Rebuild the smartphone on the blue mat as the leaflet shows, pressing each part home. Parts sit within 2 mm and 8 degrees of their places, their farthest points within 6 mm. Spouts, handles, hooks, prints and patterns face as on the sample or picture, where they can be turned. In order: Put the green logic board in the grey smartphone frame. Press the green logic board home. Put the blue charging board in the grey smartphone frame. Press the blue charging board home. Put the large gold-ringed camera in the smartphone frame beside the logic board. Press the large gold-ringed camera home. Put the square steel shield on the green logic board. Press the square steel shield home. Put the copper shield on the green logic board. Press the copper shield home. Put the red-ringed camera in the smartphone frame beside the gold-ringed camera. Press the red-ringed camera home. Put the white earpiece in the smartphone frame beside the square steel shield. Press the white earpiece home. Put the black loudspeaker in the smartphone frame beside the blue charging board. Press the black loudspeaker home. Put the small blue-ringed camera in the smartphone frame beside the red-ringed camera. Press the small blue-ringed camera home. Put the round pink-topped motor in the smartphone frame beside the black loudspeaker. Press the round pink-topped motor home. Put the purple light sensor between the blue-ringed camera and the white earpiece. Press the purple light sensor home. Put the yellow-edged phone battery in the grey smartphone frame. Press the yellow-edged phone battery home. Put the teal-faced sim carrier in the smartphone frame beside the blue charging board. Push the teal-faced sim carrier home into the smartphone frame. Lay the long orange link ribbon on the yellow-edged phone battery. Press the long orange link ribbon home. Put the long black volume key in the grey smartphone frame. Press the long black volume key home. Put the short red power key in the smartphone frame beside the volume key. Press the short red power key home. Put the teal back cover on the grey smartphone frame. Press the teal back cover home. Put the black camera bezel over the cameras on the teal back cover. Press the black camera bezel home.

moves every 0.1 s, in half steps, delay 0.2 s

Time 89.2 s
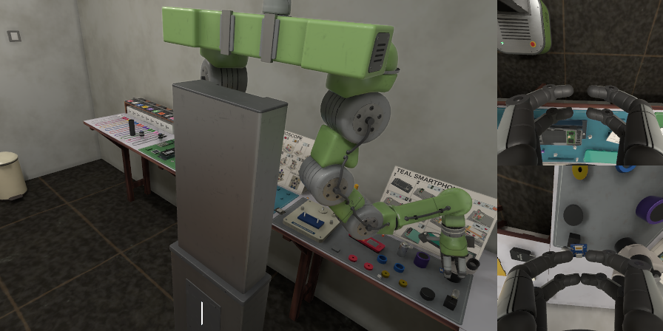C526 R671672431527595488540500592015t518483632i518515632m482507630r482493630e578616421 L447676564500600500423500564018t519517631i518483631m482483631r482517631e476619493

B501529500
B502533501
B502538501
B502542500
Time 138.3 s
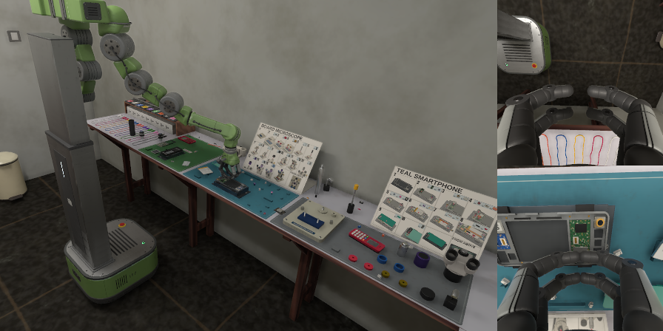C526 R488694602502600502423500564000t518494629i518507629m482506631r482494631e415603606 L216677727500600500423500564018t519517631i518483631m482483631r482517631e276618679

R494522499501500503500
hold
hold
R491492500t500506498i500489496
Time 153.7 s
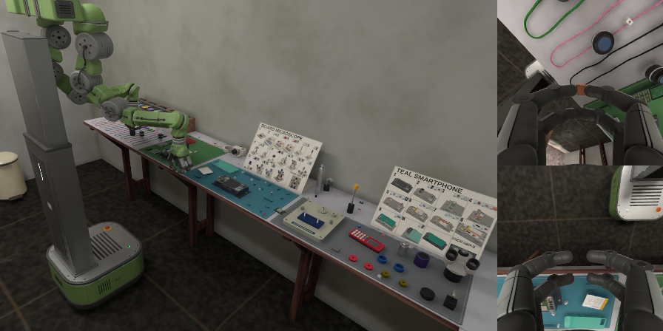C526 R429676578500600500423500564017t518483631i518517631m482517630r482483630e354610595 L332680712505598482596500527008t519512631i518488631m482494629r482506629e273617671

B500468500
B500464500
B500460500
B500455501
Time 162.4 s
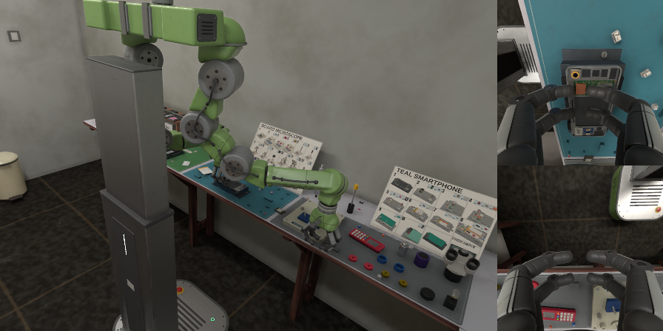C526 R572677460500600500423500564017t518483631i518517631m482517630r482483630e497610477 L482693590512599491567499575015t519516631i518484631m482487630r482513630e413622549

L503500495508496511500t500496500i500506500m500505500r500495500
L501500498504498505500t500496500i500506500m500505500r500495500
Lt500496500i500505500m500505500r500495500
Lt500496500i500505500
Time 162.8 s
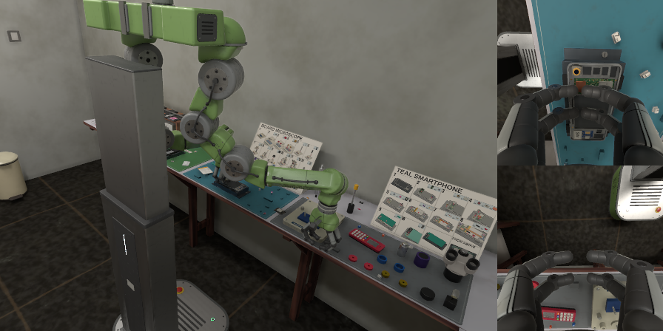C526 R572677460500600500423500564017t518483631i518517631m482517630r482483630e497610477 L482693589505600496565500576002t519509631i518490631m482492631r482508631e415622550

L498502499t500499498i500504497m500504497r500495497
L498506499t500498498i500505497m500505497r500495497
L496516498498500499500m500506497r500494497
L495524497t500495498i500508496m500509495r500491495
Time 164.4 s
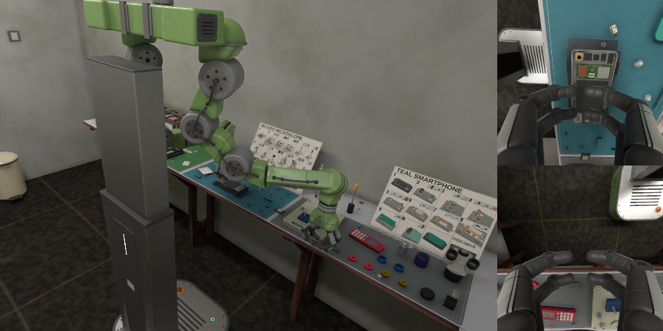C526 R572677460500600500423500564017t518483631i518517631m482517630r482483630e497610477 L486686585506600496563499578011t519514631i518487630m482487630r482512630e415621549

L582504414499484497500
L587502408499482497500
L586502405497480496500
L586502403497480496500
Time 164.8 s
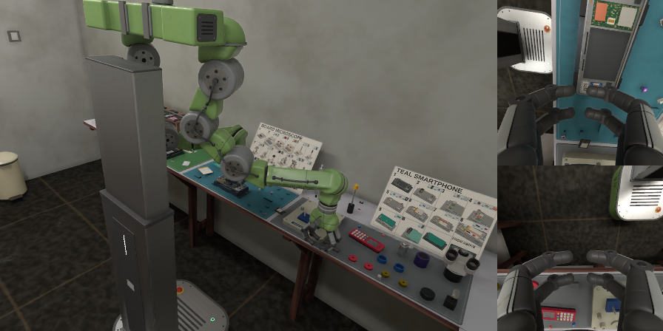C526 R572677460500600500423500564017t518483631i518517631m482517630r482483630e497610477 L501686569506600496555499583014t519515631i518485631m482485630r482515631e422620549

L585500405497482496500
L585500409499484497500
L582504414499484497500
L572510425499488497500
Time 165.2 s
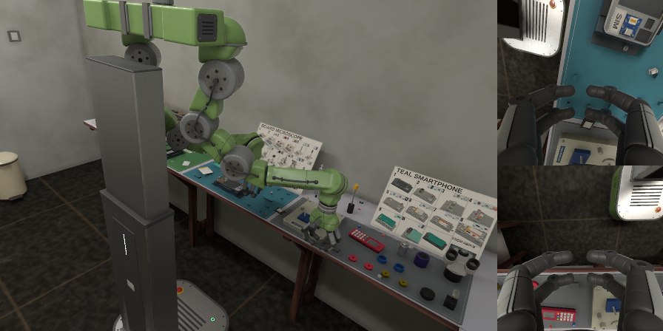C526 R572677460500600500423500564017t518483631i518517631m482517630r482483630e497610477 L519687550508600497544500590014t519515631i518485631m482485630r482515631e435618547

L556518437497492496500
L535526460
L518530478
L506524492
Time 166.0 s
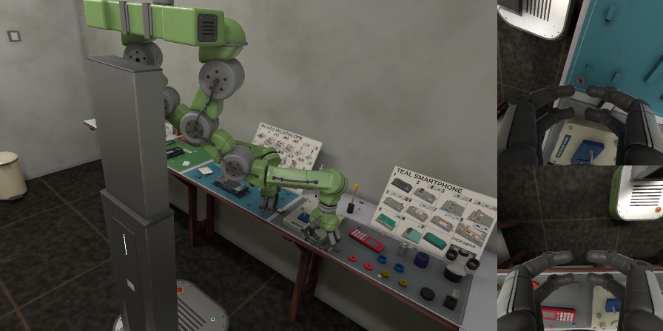C526 R572677460500600500423500564017t518483631i518517631m482517630r482483630e496610477 L535695534509600497537500593014t519515631i518485631m482485630r482515631e455611541

hold
L497500501
hold
hold
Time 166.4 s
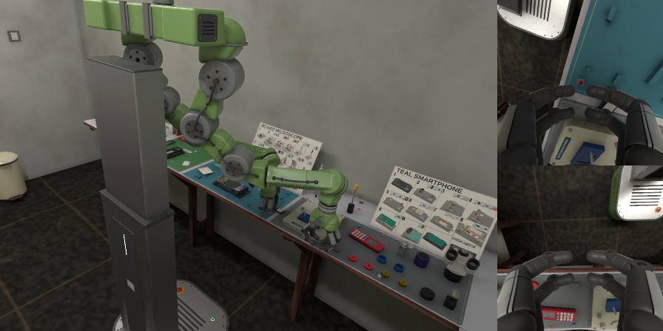C526 R572677460500600500423500564017t518483631i518517631m482517630r482483630e497610477 L535695534509599496537500593014t519515631i518485631m482485630r482515631e455611541

hold
L497506501500498500500
L497514501
L497518501500496500500
L496520498
L498516499
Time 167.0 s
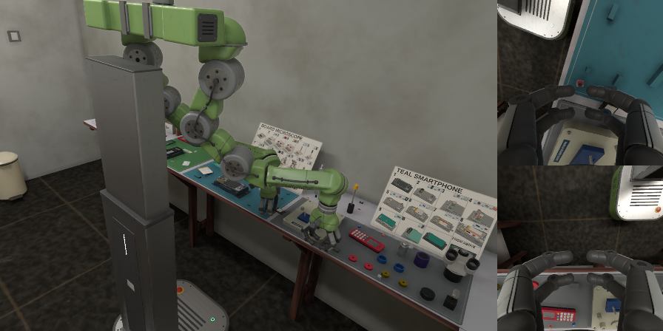C526 R572677460500600500423500564017t518483631i518517631m482517630r482483630e497610477 L535697534509600497536500593014t519515631i518485631m482485630r482515631e456610541

L496512500
L497504501
hold
hold
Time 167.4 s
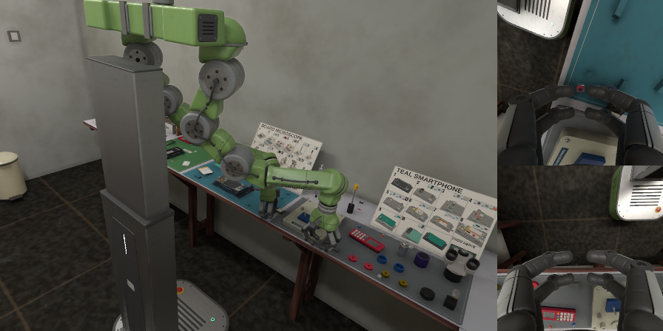C526 R572677460500600500423500564017t518483631i518517631m482517630r482483630e497610477 L535701534509600497535500594014t519515631i518485631m482485630r482515631e457610541

hold
Lt500496500i500503500m500503500r500497500
Lt500494500i500505500m500505500r500495500
Lr500495500
Lt500496500i500505500m500505500r500495500
Lt500501500i500501500m500505500r500495500
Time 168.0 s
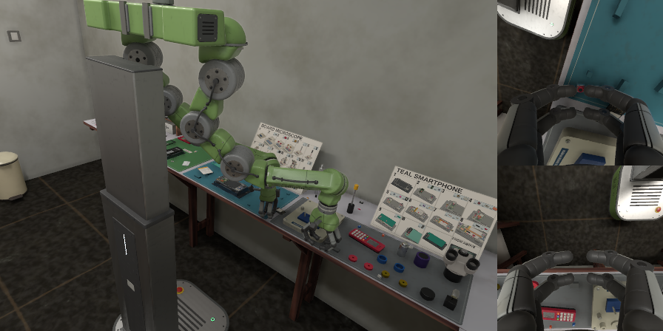C526 R572677460500600500423500564017t518483631i518517631m482517630r482483630e497610477 L535701534509599497535500594007t519511631i518488631m482488631r482512631e457610541

Lm500505500r500495500
Lt500500499i500502499m500501500r500499500
Lt500497498i500505498m500503498r500497498
Lt500495497i500507496m500505496r500495496
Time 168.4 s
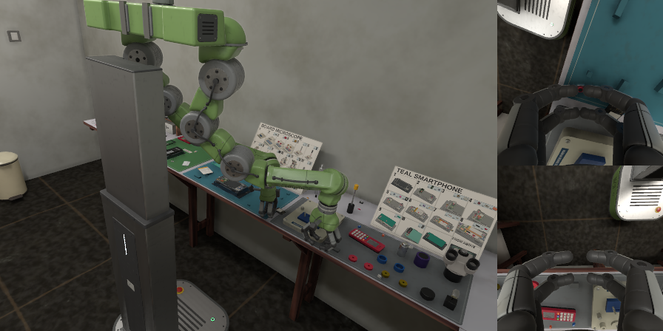C526 R572677460500600500423500564017t518483631i518517631m482517630r482483630e497610477 L535701534509600497535500594006t519511631i518489631m482493631r482507631e457610541

Lt500494497i500508496m500506496r500494496
Li500509495r500494496
Lt500493496i500510494m500506496r500494496
hold
L497498501i500510495m500506497r500494497
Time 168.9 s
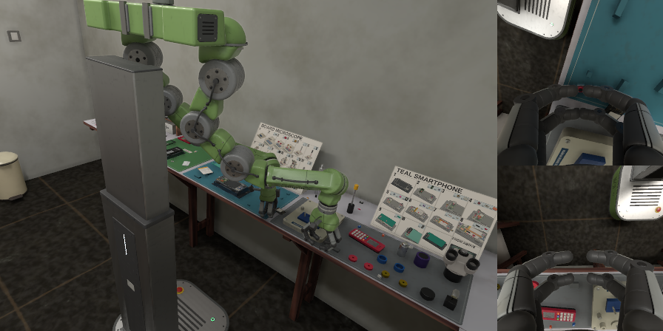C526 R572677460500600500423500564017t518483631i518517631m482517630r482483630e497610477 L535701534509600497535500594005t519511631i518490631m482494629r482506630e457610541

L497494501t500494496i500509495m500505497r500495497
L497488501t500495497i500508496m500504498r500495498
L497480501r500496498
L495472502
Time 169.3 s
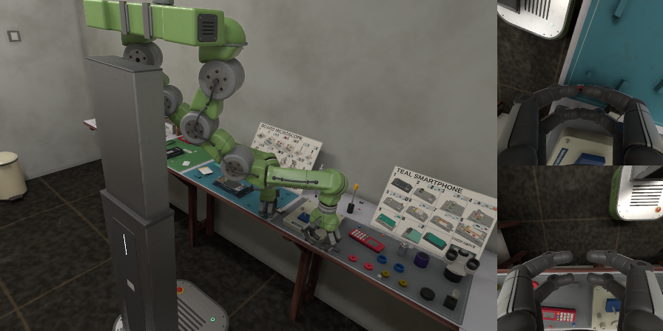C526 R572677460500600500423500564017t518483631i518517631m482517630r482483630e497610477 L535700534509600497535500594005t519511631i518489631m482494629r482506629e457610541

L490462506500496500500
L485454515500490500500
L471456532500484500500i500507496
L455464551500476500500
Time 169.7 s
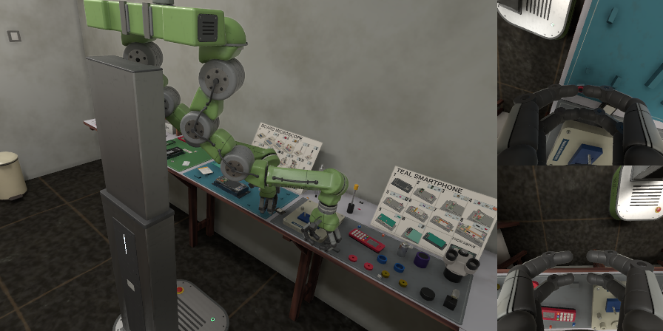C526 R572677460500600500423500564017t518483631i518517631m482517630r482483630e497610477 L534695535510599497534500594005t519511631i518489631m482494629r482506630e454611541

L436474574499464502500
L422484592499452502500m500503498
L412492603502442501500
L411498604502436501500r500497498
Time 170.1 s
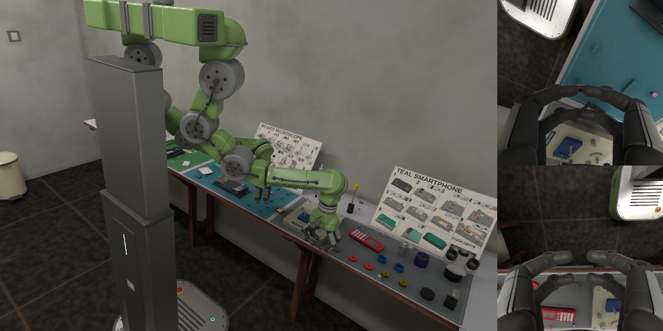C526 R572677460500600500423500564017t518483631i518517631m482517630r482483630e497610477 L526687544510599498518500598005t519511631i518489631m482494629r482506630e443616545

L411498604502432501500
L410500606501432503500
L410500606501434503500
L410502606502438501500
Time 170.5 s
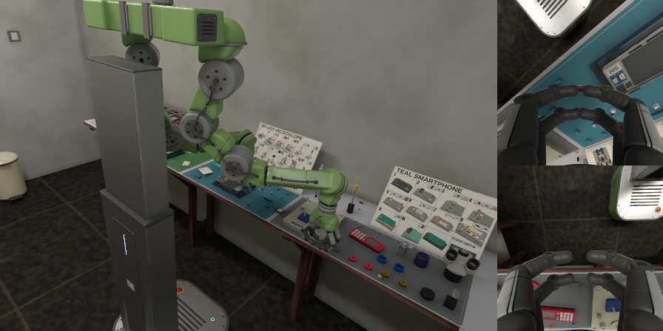C526 R572677460500600500423500564017t518483631i518517631m482517630r482483630e497610477 L509686565510599502475500597005t519511631i518489631m482494629r482506629e427621548

L413500603502444501500
L417498596502452501500
L430498581502464501500
L444506563502476501500
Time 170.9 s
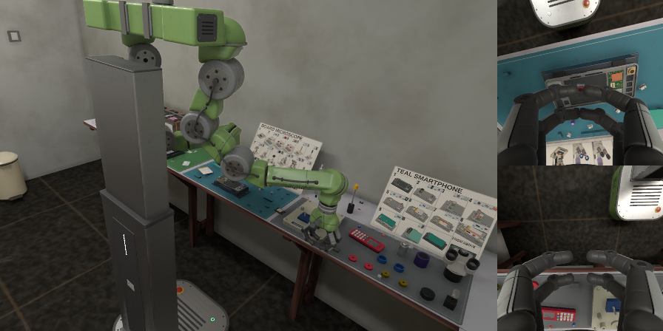C526 R572677460500600500423500564017t518483631i518517631m482517630r482483630e497610477 L491686586508600506437501577005t519511631i518489631m482494629r482506629e416623549

L464518542502488501500
L481530524
L491526509
L495518502
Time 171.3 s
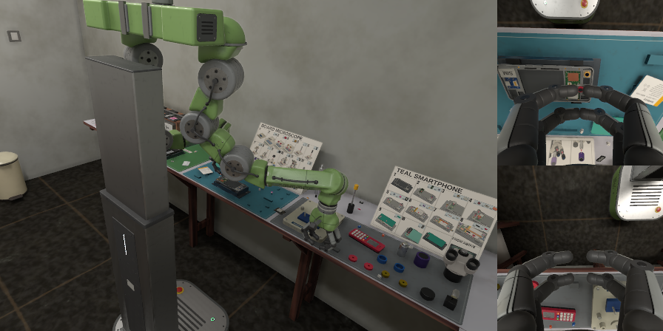C526 R572677460500600500423500564017t518483631i518517631m482517630r482483630e497610477 L479687600507600507423500564005t519511631i518489631m482494629r482506629e413623549

L497508501
L498506499
hold
hold
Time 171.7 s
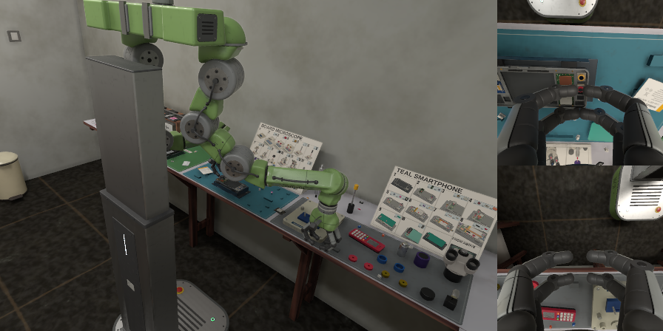C526 R572677460500600500423500564017t518483631i518517631m482517630r482483630e497610477 L478692601506600508423500564005t519511631i518489631m482494629r482506629e413624550

hold
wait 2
L497502501
L496504503
L496506503
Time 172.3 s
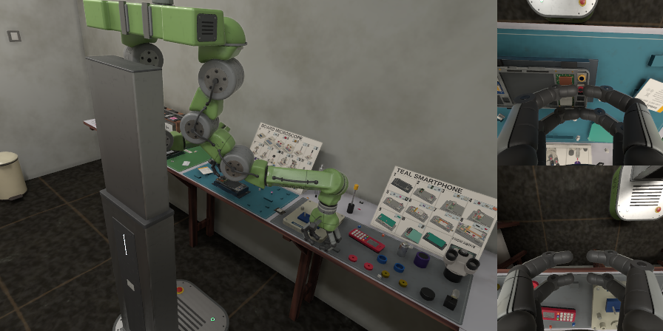C526 R572677460500600500423500564017t518483631i518517631m482517630r482483630e497610477 L479692601506600508423500564005t519511631i518489631m482494629r482506629e413624550

L497506501
L498506499
Lt500496498
hold
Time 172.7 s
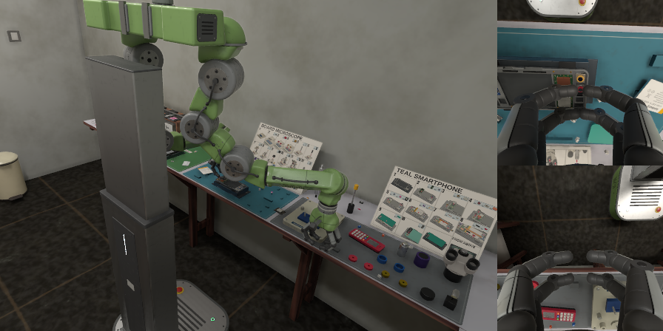C526 R572677460500600500423500564017t518483631i518517631m482517630r482483630e497610477 L478693601506600508423500564005t519510631i518489631m482494629r482506629e414624550

L496502498
hold
L498500499
hold
hold
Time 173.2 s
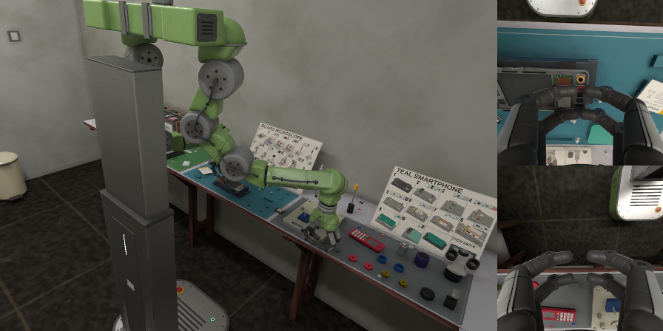C526 R572677460500600500423500564017t518483631i518517631m482517630r482483630e497610477 L478694601506600508423500564005t519510631i518489631m482494629r482506629e414624550

L498502499t500498499i500504498m500502499r500498499
Lt500500499i500501500m500501500r500499500
Lt500501500i500499500m500499500r500501500
L498500499t500502500i500498500m500498500r500502500
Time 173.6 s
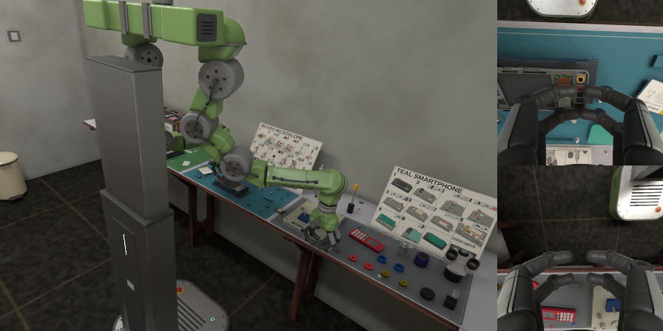C526 R572677460500600500423500564017t518483631i518517631m482517630r482483630e497610477 L478694601506600508423500564005t519510631i518489631m482494629r482506629e414624550

L497494501t500503500i500497500m500497499r500503499
L497490501t500504501i500495501m500497500r500503500
L498490499i500495500m500496500r500504500
Lt500501500i500498500m500496501r500505501
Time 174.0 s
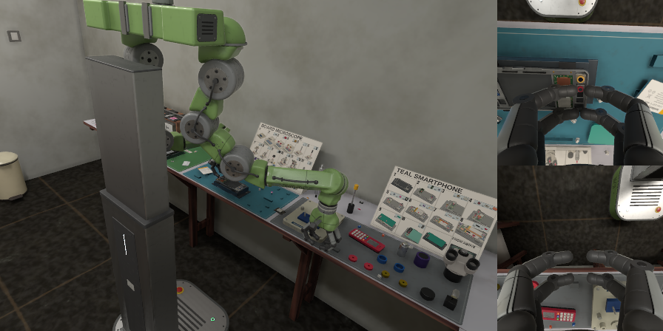C526 R572677460500600500423500564017t518483631i518517631m482517630r482483630e497610477 L478693602506600508423500564009t519513630i518488631m482491629r482508629e414624550

Li500500499m500496501
hold
hold
hold
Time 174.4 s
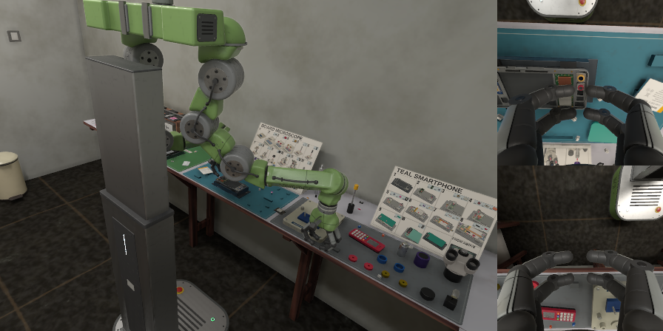C526 R572677460500600500423500564017t518483631i518517631m482517630r482483630e497610477 L478692601506600508423500564013t519515631i518485631m482487630r482513630e413624550

L497500501493500505500t500494500i500505500m500504500r500495500
L499500502488500510500
L501500503491500509500i500505500m500505500
L498502499495500504500t500496500i500505500m500505500r500495500
L496504498t500497500i500505500m500505500r500495500
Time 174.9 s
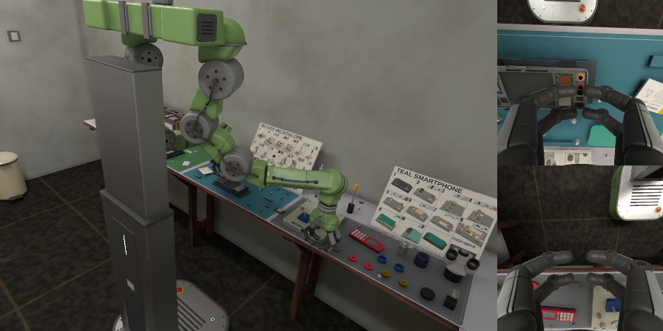C526 R572677460500600500423500564017t518483631i518517631m482517630r482483630e497610477 L479693601502600503423500564005t519510630i518489631m482489630r482510630e416623552

L496506498t500497500i500505500m500505500
L496516498t500500499i500502499m500501499r500499499
L495526497t500497498i500506497m500506497r500494497
L493526496t500495497i500509495m500510493r500490493
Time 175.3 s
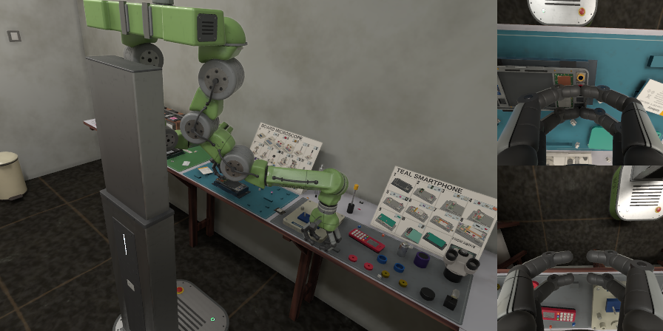C526 R572677460500600500423500564017t518483631i518517631m482517630r482483630e497610477 L479693601501600502423500564000t519506630i518494630m482493631r482507631e417623553

Lt500493498i500511495m500512492r500487492
hold
hold
L492486498t500495499i500509497m500509494r500491494
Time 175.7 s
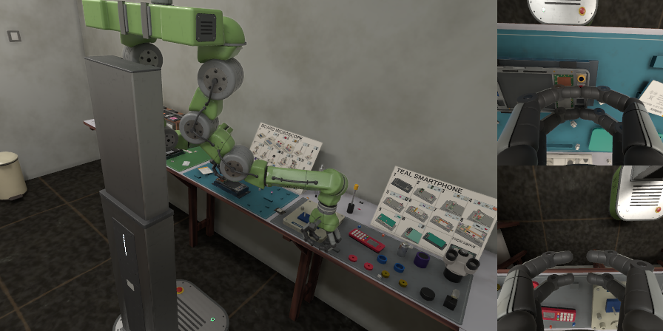C526 R572677460500600500423500564017t518483631i518517631m482517630r482483630e497610477 L479694601501600502423500564000t519506627i518494627m482494630r482506630e418623554

L488458501500504500500t500502501i500501500m500501497r500499497
L476446515501514498500t500510502i500491501m500491500r500509500
L456458527501526498500t500512503i500487502m500488501r500513501
L435480542501544498500t500509502
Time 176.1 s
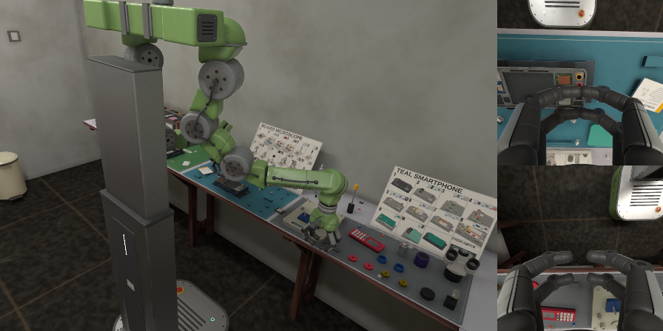C526 R572677460500600500423500564017t518483631i518517631m482517630r482483630e497611477 L478689602501600501425500566000t519507629i518494629m482494629r482506629e417623553

L419496554504560497500i500493501
L412506560503572499500
L414508559503578499500
L421506555501580498500
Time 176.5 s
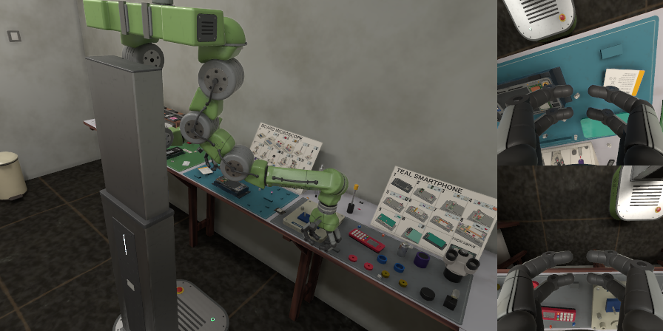C526 R572677460500600500423500564017t518483631i518517631m482517630r482483630e497610477 L464686611503600501451500587019t519518631i518482631m482482630r482518631e413622551

L423504552501580498500
L422500549501580498500
L422500545501580498500
L421500542501582498500
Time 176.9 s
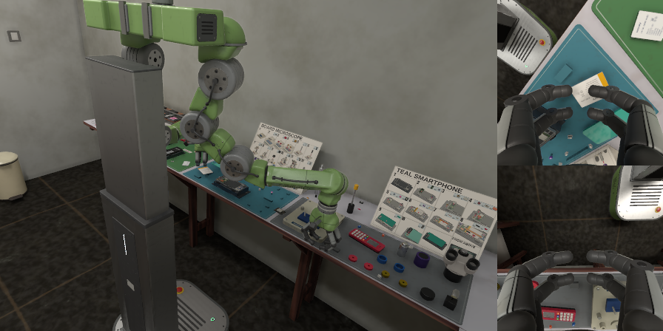C526 R572677460500600500423500564017t518483631i518517631m482517630r482483630e497610477 L448687622506600499505501600020t519518631i518482631m482482631r482519631e410621553

L419500541501582498500
L418498543499582497500
L416498544498580499500
L409502547500580500500
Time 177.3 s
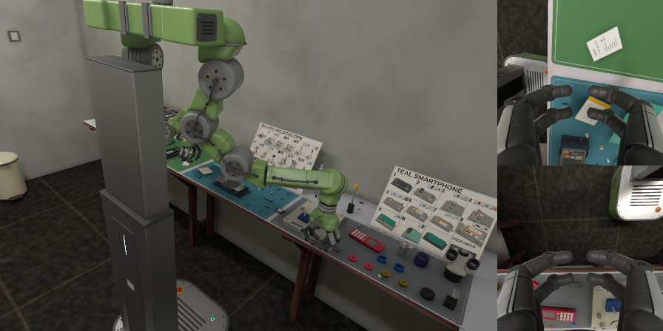C526 R572677460500600500423500564017t518483631i518517631m482517630r482483630e497610477 L432687631506600496558500581020t519518631i518482631m482482631r482519631e409619558

L406506550500578500500
L415512550498566499500
L425518546498552499500
L448526534500532500500
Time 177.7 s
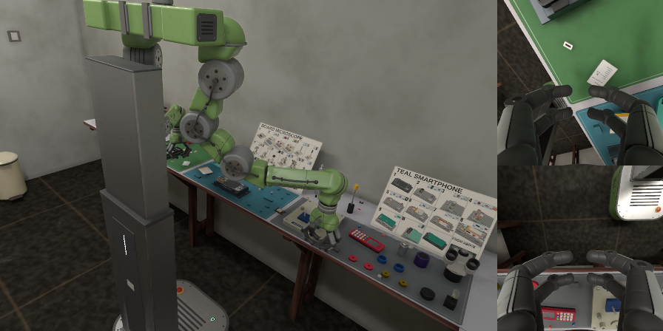C526 R572677460500600500423500564017t518483631i518517631m482517630r482483630e497610477 L413688640504600491592500539020t519518631i518482631m482482631r482519631e407616568

L469528520502516501500
L487524507
L496514500502502501500
L499508497
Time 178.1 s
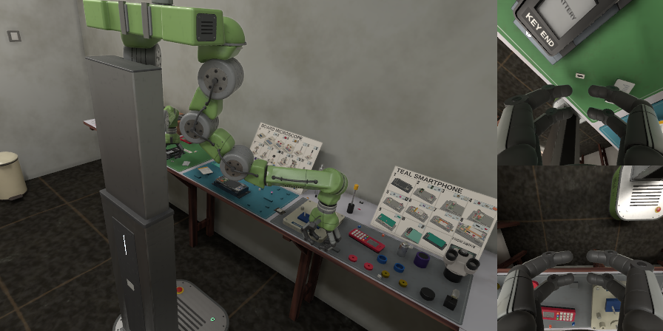C526 R572677460500600500423500564017t518483631i518517631m482517630r482483630e497610477 L404693647503599490598499520020t519518631i518482631m482482631r482519631e405614577

hold
L500502500
hold
hold
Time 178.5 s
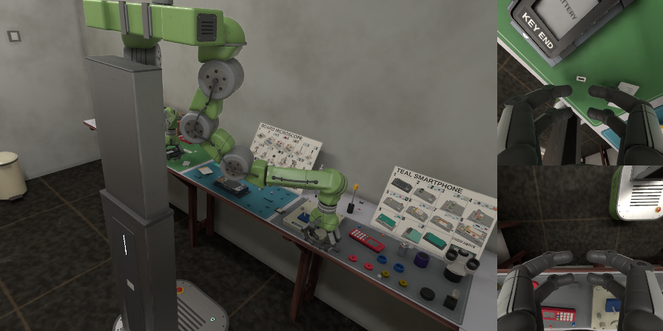C526 R572677460500600500423500564017t518483631i518517631m482517630r482483630e497610477 L404695647502599490598500519020t519518631i518482631m482482631r482519631e404614578

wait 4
L501500498
hold
L501498498
hold
